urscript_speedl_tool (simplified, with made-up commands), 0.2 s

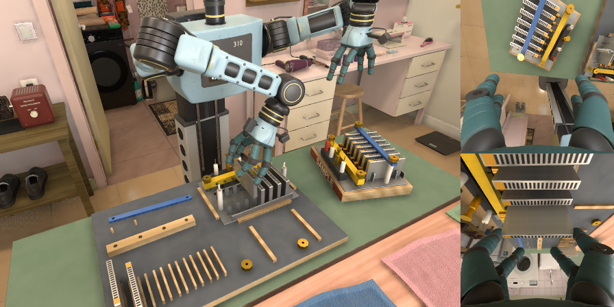R 13 465 633, -51 82 -25, 44 0 -90, 101, tips 18 -58 131, 19 59 131, -19 30 133, -19 -30 133. L 343 315 874, 0 100 0, -85 0 -53, 112, tips 19 66 131, 19 -66 131, -19 -66 131, -19 66 131. Base. Camera 607, -2 56 83, 100 3 0

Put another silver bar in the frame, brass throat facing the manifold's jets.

right: speedl(in_tool([0.004, -0.003, 0.000, 0.00, 0.00, 0.00]), a=5)
right: rq_move(57)
right: set_thumb([0.000, -0.041, 0.000])
right: set_index([0.000, 0.064, 0.007])
right: set_middle([0.000, 0.070, 0.005])
right: set_ring([0.000, -0.070, 0.005])
left: speedl(in_tool([-0.002, -0.001, 0.000, 0.00, 0.00, 0.00]), a=5)
left: rq_move(0)
left: set_thumb([0.000, 0.000, 0.000])
left: set_index([0.000, 0.000, 0.000])
left: set_middle([0.000, 0.000, 0.000])
left: set_ring([0.000, 0.000, 0.000])
set_base([0.000, 0.000, 0.00])
